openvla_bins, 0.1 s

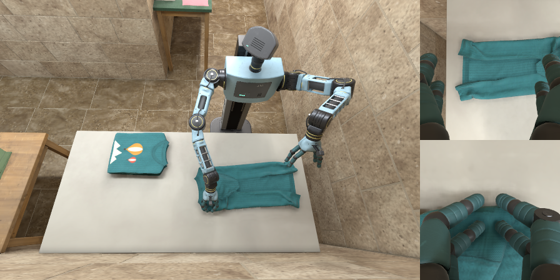R -1 400 1133, -3 90 44, -100 -2 -3, 12, tips 18 -14 132, 19 14 131, -19 14 131, -19 -14 131. L 421 101 873, -3 82 57, -100 -2 -3, 112, tips 18 66 131, 19 -66 131, -19 -66 131, -19 66 131. Base. Camera 1226, 3 -40 -91

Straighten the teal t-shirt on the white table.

127 128 128 128 128 128 27 128 128 128 128 128 128 128 128 128 128 128 128 128 128 128 128 128 128 255 128 128 128 128 128 128 128 128 128 128 128 128 128 128 128
